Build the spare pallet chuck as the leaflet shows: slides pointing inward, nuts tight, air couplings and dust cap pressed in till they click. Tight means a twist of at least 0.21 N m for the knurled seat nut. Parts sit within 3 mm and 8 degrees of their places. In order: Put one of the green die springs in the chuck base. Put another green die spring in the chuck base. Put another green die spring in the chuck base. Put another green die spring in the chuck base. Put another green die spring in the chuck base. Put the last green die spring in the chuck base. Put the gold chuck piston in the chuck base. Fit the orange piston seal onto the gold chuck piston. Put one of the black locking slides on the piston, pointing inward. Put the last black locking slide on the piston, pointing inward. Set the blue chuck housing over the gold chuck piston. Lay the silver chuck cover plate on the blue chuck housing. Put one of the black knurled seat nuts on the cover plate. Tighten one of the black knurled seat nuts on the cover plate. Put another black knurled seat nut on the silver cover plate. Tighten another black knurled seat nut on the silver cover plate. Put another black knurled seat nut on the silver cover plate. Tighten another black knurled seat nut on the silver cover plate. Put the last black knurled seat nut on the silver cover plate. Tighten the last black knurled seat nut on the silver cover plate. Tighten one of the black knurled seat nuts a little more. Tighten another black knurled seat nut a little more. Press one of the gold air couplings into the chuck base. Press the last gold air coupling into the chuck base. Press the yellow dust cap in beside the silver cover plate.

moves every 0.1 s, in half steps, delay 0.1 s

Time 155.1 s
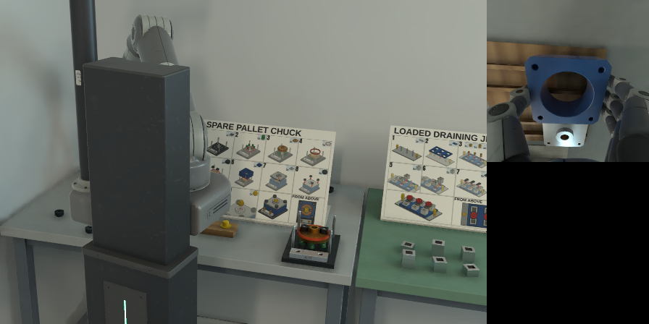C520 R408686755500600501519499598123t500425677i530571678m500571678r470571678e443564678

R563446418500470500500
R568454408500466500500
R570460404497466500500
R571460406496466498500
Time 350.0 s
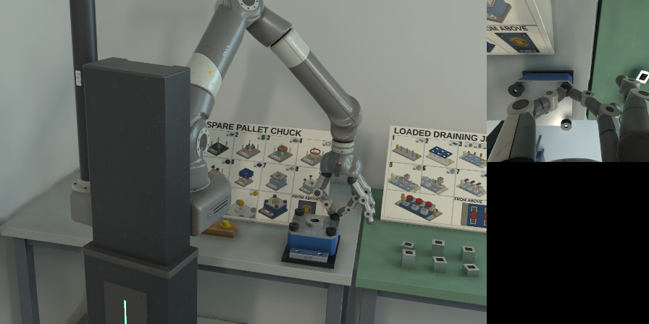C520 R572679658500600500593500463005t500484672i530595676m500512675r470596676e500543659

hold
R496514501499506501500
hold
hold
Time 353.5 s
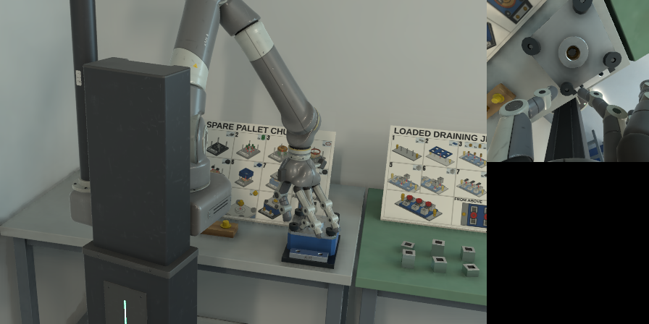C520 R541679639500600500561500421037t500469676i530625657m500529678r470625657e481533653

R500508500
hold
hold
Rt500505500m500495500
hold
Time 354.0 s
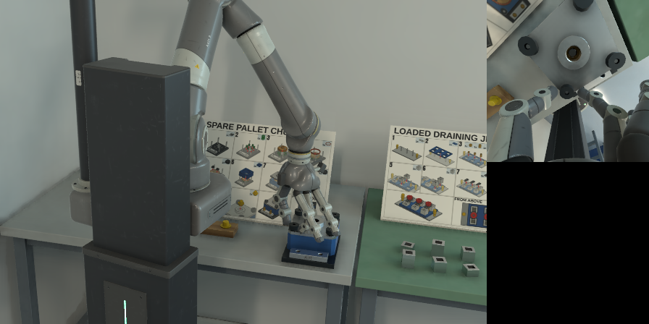C520 R541681639500600500561500421037t500469676i530625657m500529678r470625657e483534654

Rm500494500
Rt500505500m500494500
Rt500505500m500495500
Rt500499500m500495500
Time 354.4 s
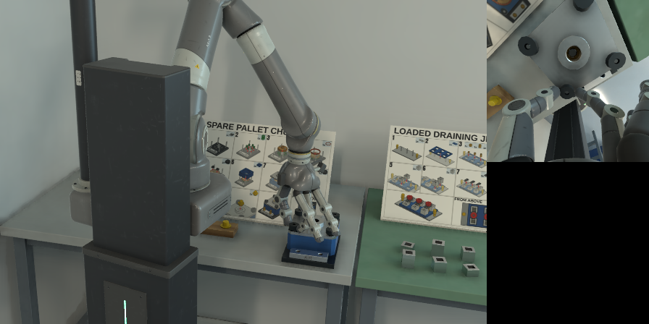C520 R541681639500600500561500421027t500473676i530625657m500524678r470625657e483534654

Rt500499500m500498500
Rt500511496i500497503m500484494r500497503
R500502500t500522492i500494505m500470486r500493506
Rt500530487i500493506m500460477
R500500500500516500500i500492506r500492506e494506511
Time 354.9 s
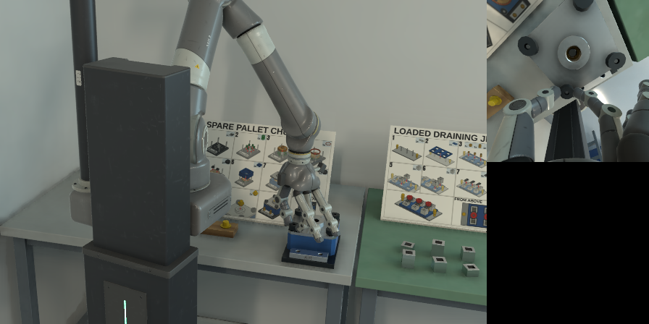C520 R541681639500600500561500421020t500475676i530622659m500519678r470623659e483534654

R500500500500542500500i500492506m500460478r500492506
R500498500501562499500i500492506r500492506
R504498502500570497500i500492505r500492505
R511498503500556497500i500492505r500492505
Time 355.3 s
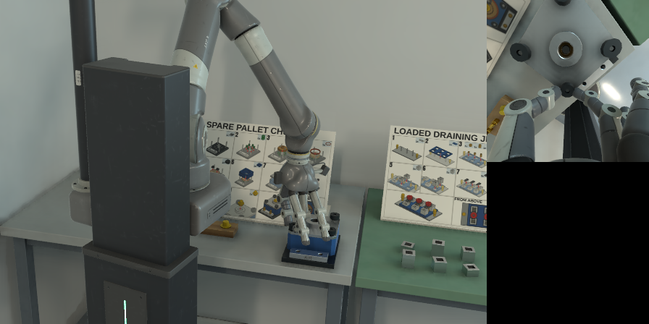C520 R540681639499600500538500408019t500476676i530613666m500518677r470613666e481536658

R520498507500530497500i500492505r500492505
Ri500492505r500492505
Ri500492505r500492504
Ri500492504m500467480
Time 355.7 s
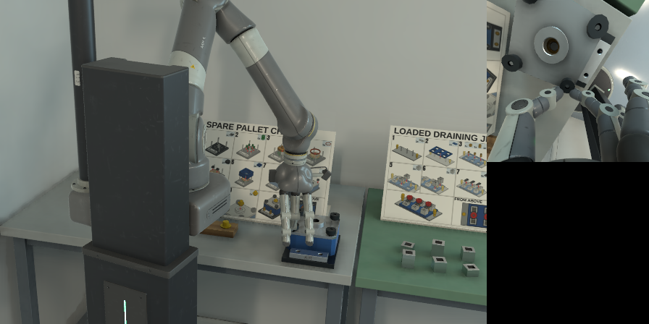C520 R538682638497600500514501401009t500480675i530604672m500512676r470604672e479539661

R528496504500512494500
R528496504499532493500r500496502
R528496504497534494500i500497501e485522528
R531496504e493516520
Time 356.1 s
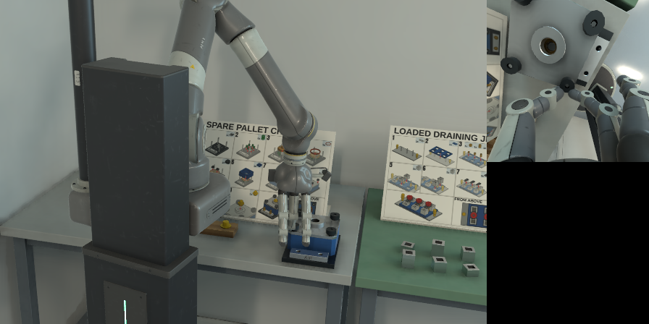C520 R537682639498600501504501400005t500481674i530596676m500509674r470597675e478540662

R531496501500506494500t500520490m500472483e500508508
Re501504501
hold
hold
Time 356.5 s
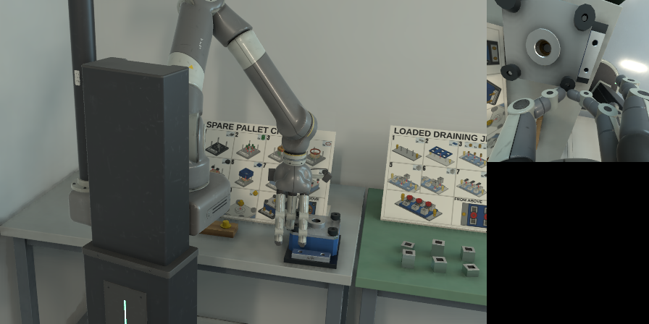C520 R538682639498600500496500400001t500484673i530594676m500508674r470595677e476542664

Rt500510496m500485493
Rt500501500m500499500
Rt500499500m500501500
Rt500498500m500501500
Rt500497499m500500498
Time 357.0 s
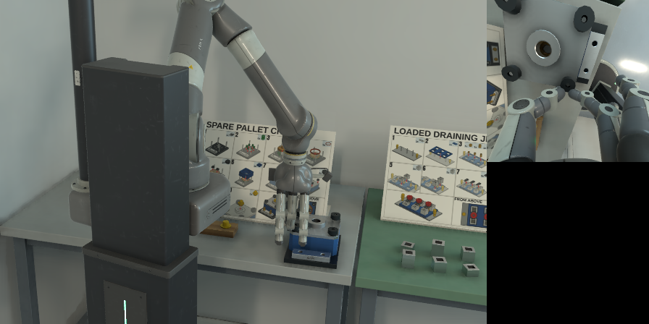C520 R538682639499600500496500400004t500483674i530594676m500511675r470595677e476541664

Rt500492500i500509496m500506499r500509496
Rt500489501i500517491m500509500r500517491
Rt500489501i500517491m500510501r500518489
Rt500492502i500516490m500508502r500514490
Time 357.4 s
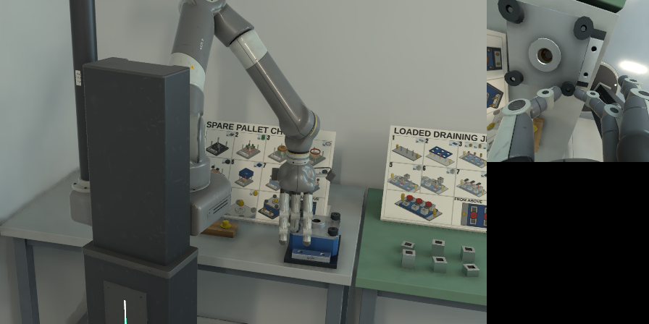C520 R541681639500600500496500400025t500474674i530601673m500522676r470602673e477542664

Rt500499501i500515489r500512491
R500494500i500512491m500501501r500512491
R500484500i500508493m500498500r500509493
R500474500500498500500
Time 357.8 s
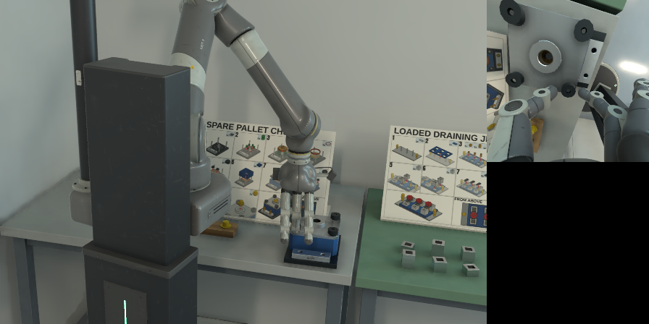C520 R541681639500600500496500400038t500469676i530621661m500530678r470620661e476542664

R500468500500492500500i500502498
R500472500500476500500i500503497r500502498
R499486499499452501500
R500500497499444501500i500505496
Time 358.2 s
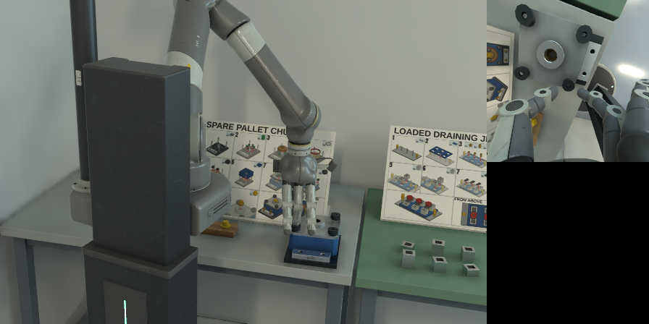C520 R541675639500600500501500400034t500470676i530621660m500528678r470622659e473537660

R501506499500456500500
R500506500500472500500i500504496
Ri500501499
hold
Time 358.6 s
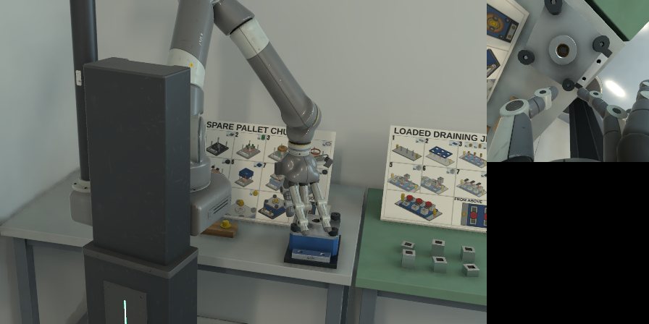C520 R541675639500600500538500407034t500470676i530625657m500528678r470622659e476533655

hold
R503506500t500499500m500501500
R506512497
R506518497
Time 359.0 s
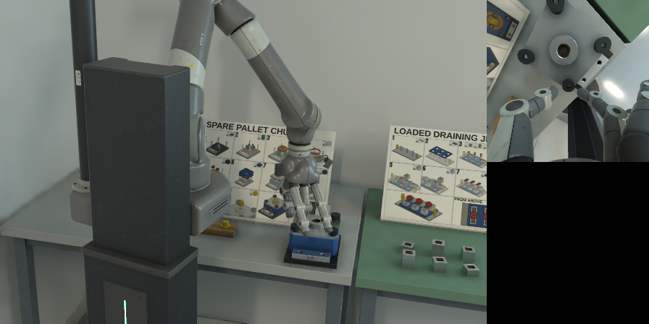C520 R541676639500600500538500408035t500470676i530625657m500528678r470622659e477534655

R504522499
R501520499
R500516500
R500508500
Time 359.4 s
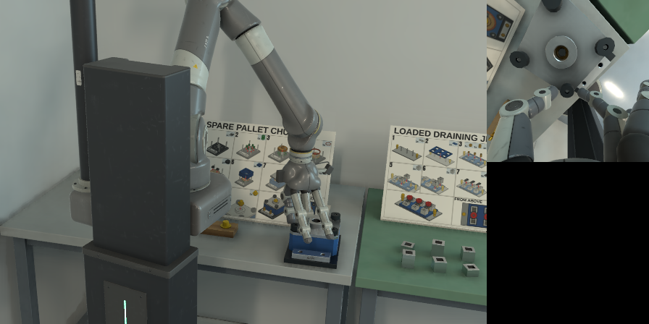C520 R542681638500600500538500408036t500469676i530625657m500529678r470622659e481536657

hold
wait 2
Rt500504500m500495500
hold
Rt500504500
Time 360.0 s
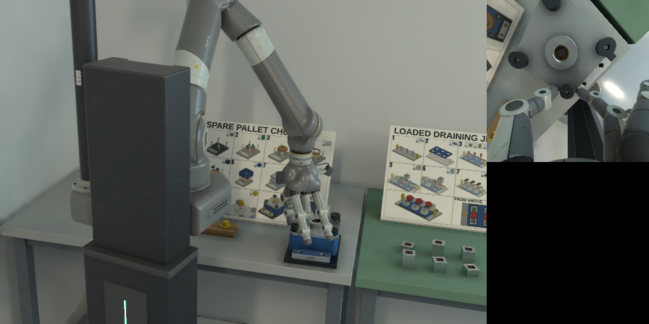C520 R542681638500600500538500408033t500470676i530625657m500527678r470622659e482536658

Rt500504500m500495500
Rt500504500m500495500
Rt500504500m500495500
Rt500499500m500495500
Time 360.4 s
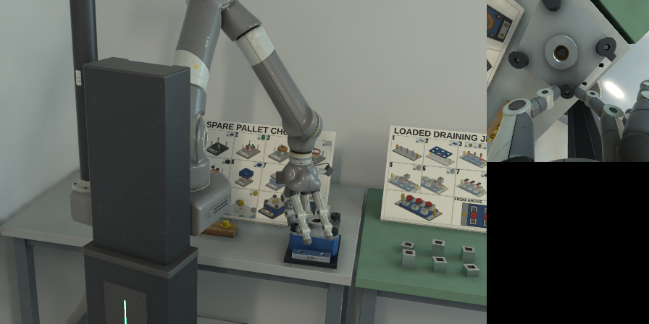C520 R542681638500600500538500408024t500474676i530625657m500521678r470622659e482536658

Rt500505498i500498501m500492497r500502498
Rt500516494i500495505m500476489r500499501
Rt500526489i500493506m500464480r500495504
R500500500500514500500t500528488i500492506m500461478r500492506
R500500500500542500500i500492506r500491507
R500498500500562500500i500492506m500461479r500492506
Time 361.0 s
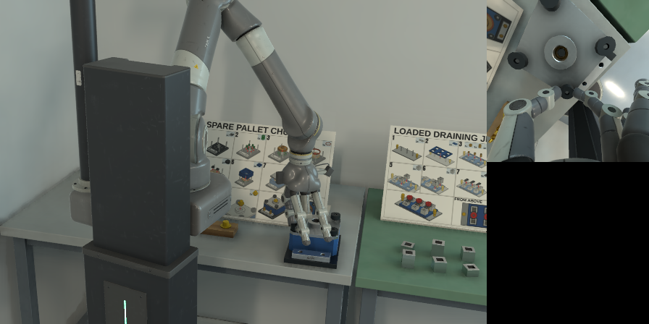C520 R542681638500600500534500406019t500476675i530618662m500519677r470617663e482537658

R500498500500568500500i500492505r500492505
R500498500500554500500i500492505r500494504
Ri500492505r500495503
R500498500500504500500i500492505r500494504
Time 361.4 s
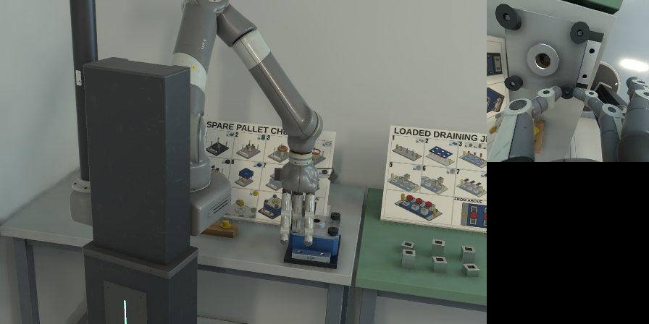C520 R542681638500600500489500401019t500477675i530608669m500519677r470607670e478542665

Ri500492505r500495503
Ri500493504
hold
hold
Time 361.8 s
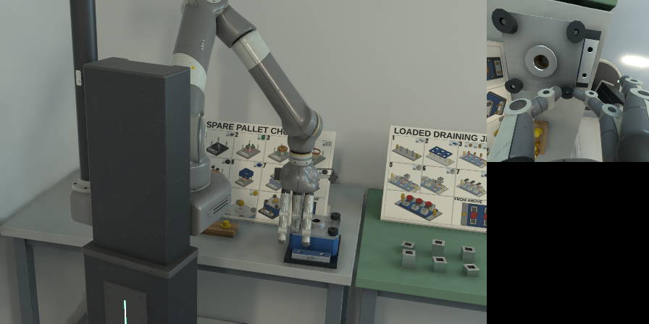C520 R542681638500600500487500401019t500477675i530600674m500519677r470602674e478542665

hold
R501496499
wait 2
R500498500500548500500
R500498500500586500500
R500496500500562497500
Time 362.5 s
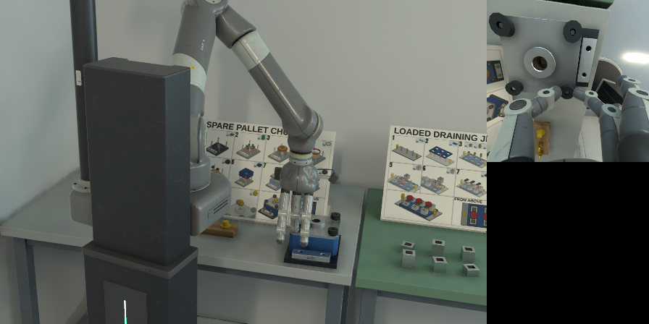C520 R542681638499600500473500404019t500476675i530598675m500519677r470602674e477544667

R501496499501522499500
hold
R501496499500500500500
hold
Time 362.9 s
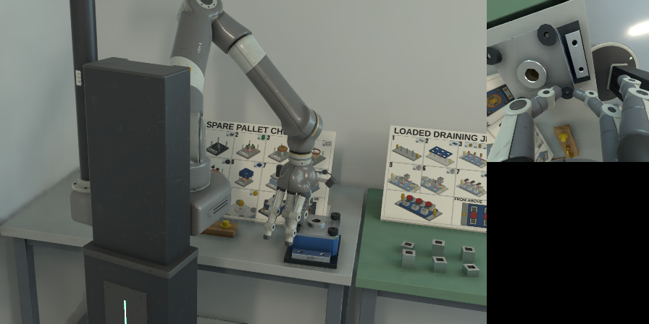C520 R542681638500600500448500415019t500477675i530598675m500519677r470602674e475548671

R501496499500508500500
R500498500500546500500
R500496500500580500500
R500496500500560500500
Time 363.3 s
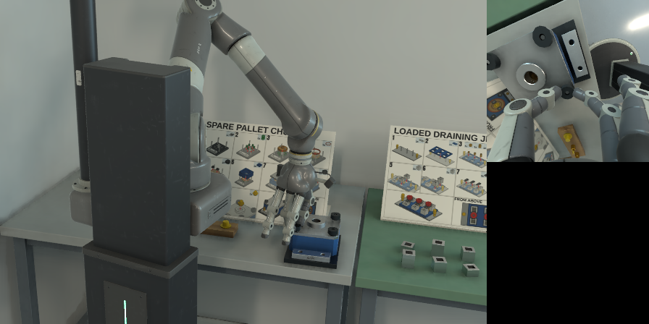C520 R542682638500600500436500423019t500477675i530598675m500519677r470602674e473550673

R501498499500522500500
hold
hold
R500496500500546500500
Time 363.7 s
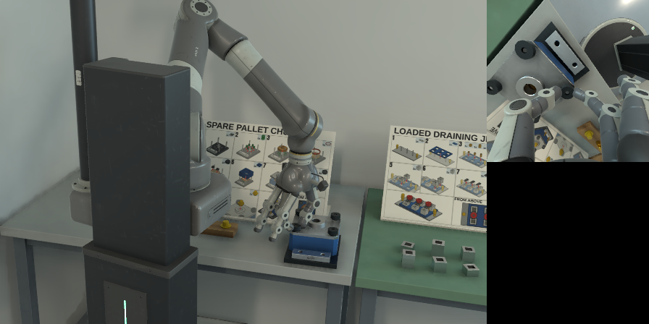C520 R542681638500600500418500443019t500477675i530598675m500519677r470602674e471555676

R500496500500586500500
R500496500499562499500
R501496499501522499500
hold
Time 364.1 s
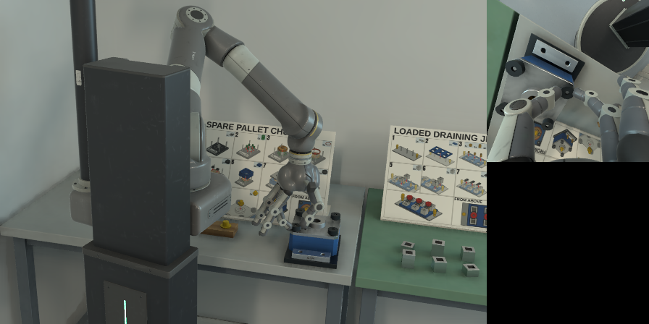C520 R542681639500600500403499478019t500477675i530598675m500519677r470602674e469561680

hold
R500498500499534499500
R500498500500560500500
R500498500500544500500
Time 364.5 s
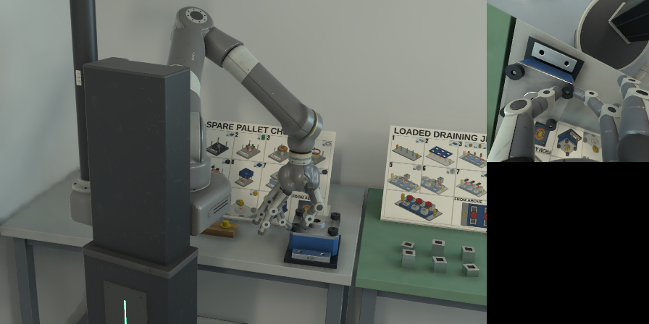C520 R542681639500600500401500484019t500477675i530598675m500519678r470602674e468563681

R500498500500518500500
hold
R500500500
hold
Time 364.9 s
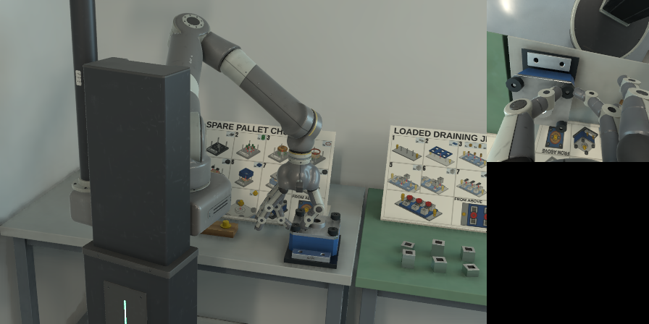C520 R542681639500600500401500510019t500477675i530598675m500520678r470602674e467566683

hold
Rt500513495m500478491
Rt500501500m500499500
Rt500498500m500501500
Rt500497500m500502500
Rt500497500m500503500
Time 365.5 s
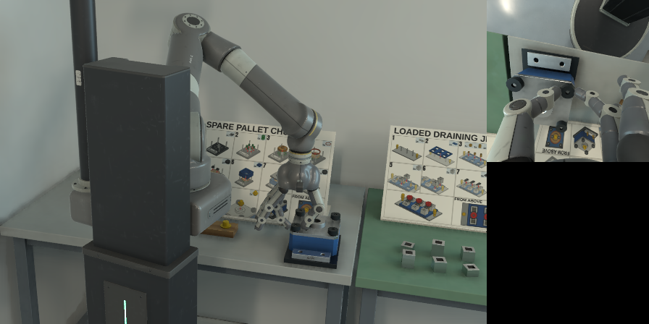C520 R542681639500600500401500511024t500475675i530598675m500522679r470602674e467566683

Rt500495500i500508496m500505500r500506496
Rt500495500i500516491m500506499r500513491
Rt500498500i500516490m500504499r500514491
Ri500512492m500501500r500515489
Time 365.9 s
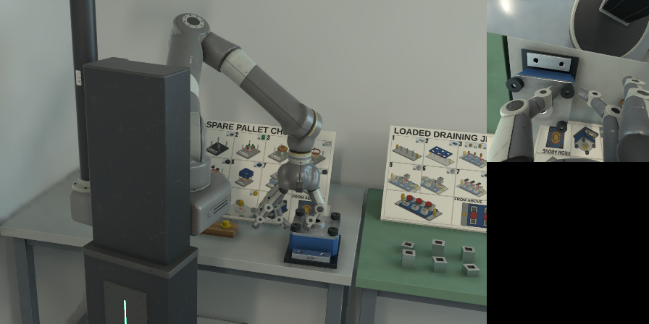C520 R542681639500600500401500511034t500470675i530608670m500527678r470609669e467566683

Ri500506495r500511491
R500494500i500507495
R500484500
R500472503500498500500i500505496r500506495
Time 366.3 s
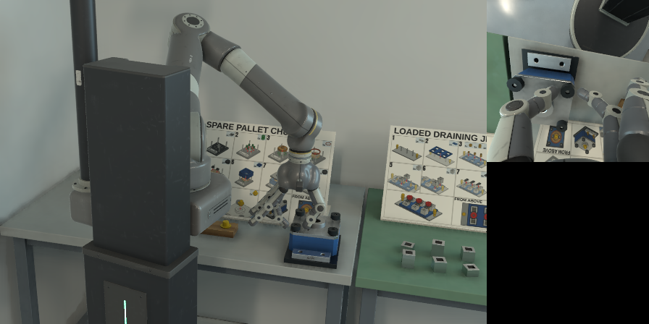C520 R542680639500600500401500511034t500470675i530615665m500528678r470618662e466566683

R502462509500492500500i500505496
R506464522500480500500i500505496r500504497
R512474537500464500500i500505496r500503497
R517486557499448501500i500505495
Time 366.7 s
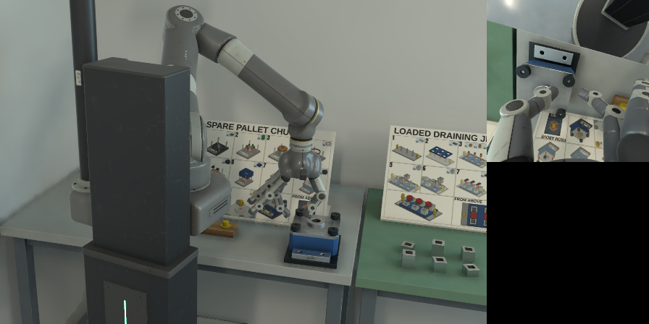C520 R543673642500600500400500500034t500470675i530620661m500527678r470623659e463561680

R521494573499436501500i500504496
R519504575500434500500i500504496
R513514564501440499500
R505518547501454499500
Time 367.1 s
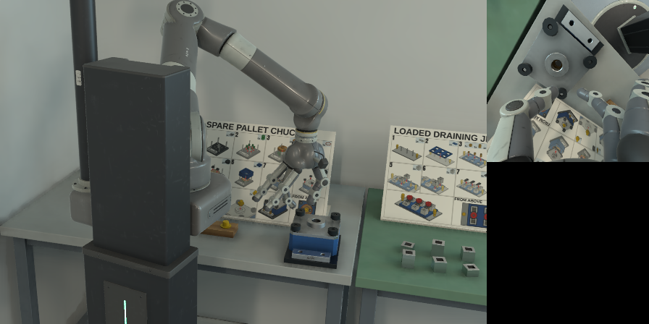C520 R547673657500600500411500454034t500470675i530620661m500527678r470624657e463556677

R499514528500470500500
R497508514500484500500
R498504504
hold
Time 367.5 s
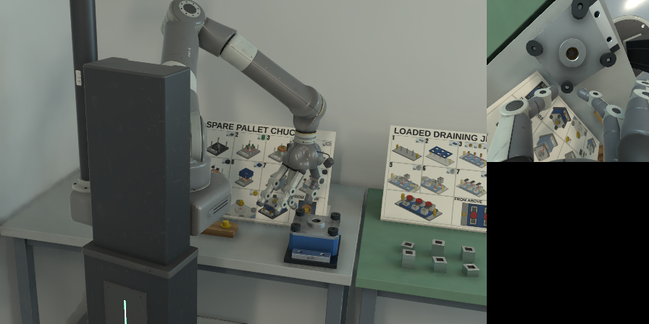C520 R547675663500600499422500437034t500470675i530621661m500527678r470624657e463556677

hold
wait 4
R500502500
hold
hold
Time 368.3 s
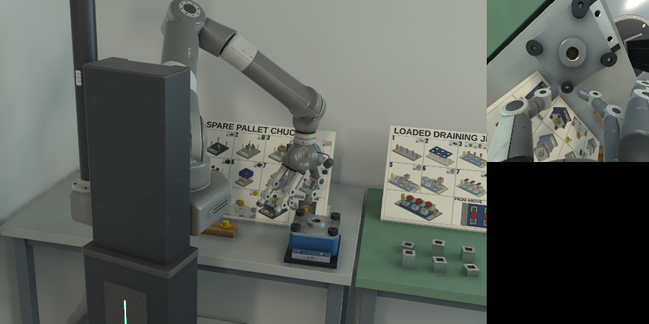C520 R547676663500600500422500438034t500470675i530621660m500527678r470624657e463556677

hold
R499506501t500499501m500501500
R499512501
R499518501
R500520500
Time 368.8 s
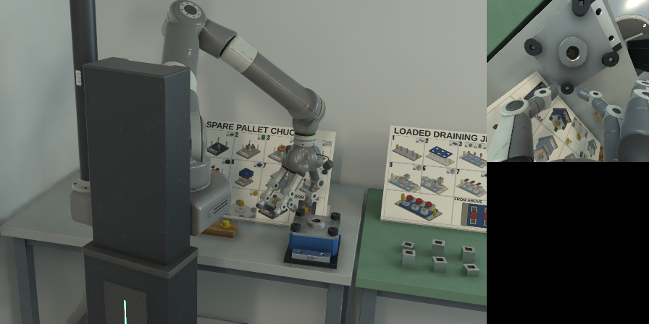C520 R547677663500600500422500438035t500470676i530621660m500528678r470624657e464557678

R500518500
R500514500i500505496
R500508500
hold
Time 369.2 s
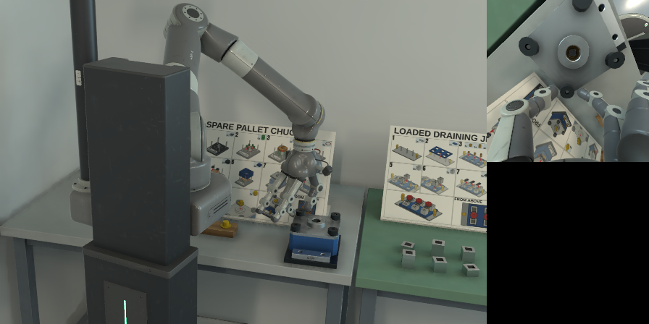C520 R547681663500600499422500438036t500469676i530623659m500528678r470624657e465559679

Ri500501499
hold
Rt500505500m500495500
Rt500506500
Rt500506500m500495500
Rt500506500m500494500
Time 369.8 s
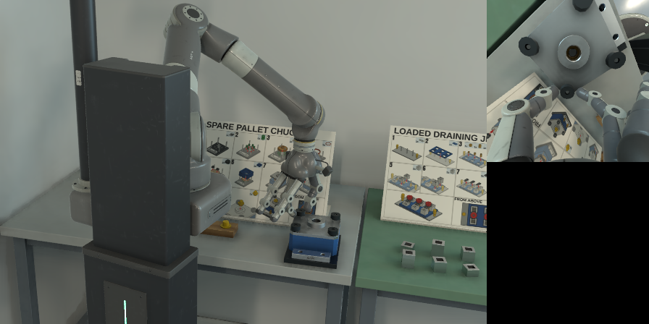C520 R547681663500600500422500438030t500472676i530625657m500525678r470624657e465559679

Rt500503500m500495500
Rt500501500m500494500
Rt500507498i500499501m500492497r500499501
Rt500518493i500495504m500476489r500494505
Rt500528488i500493506m500463480r500493506
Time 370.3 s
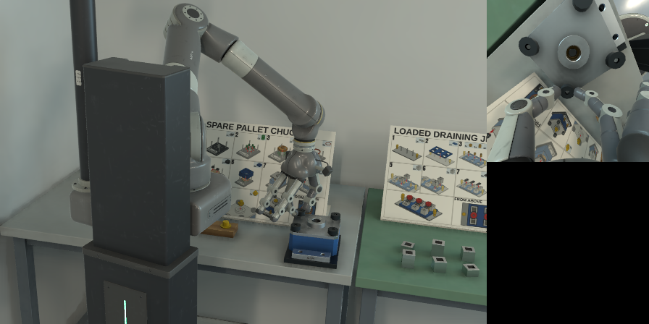C520 R547681663500600500422500438022t500475677i530625657m500520679r470624657e465559679

Rt500529486i500493506m500460477r500492506
R500498500500504500500t500529486i500492506m500460478r500492506
R500498500500530500500i500492506r500492506
R499498499500556500500i500492506r500492505
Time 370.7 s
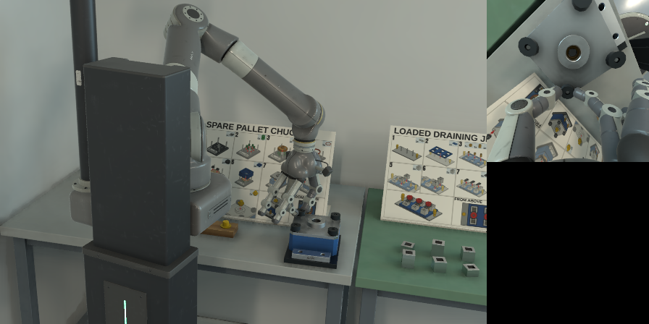C520 R547681663500600500419500441019t500477676i530615665m500520678r470615665e465560679

R499498499500566500500t500528487i500492505r500492505
R499498499500564500500i500492505r500492505
R499498499500540500500r500492505
Ri500493504r500492505
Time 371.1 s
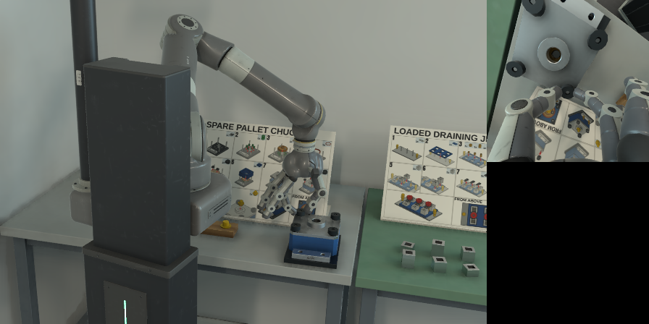C520 R547681663500600499402500482019t500477676i530606671m500520678r470605671e462567683

Ri500494503r500492504
hold
R499498499500504500500i500496502
R499498499500522500500i500496502r500497501
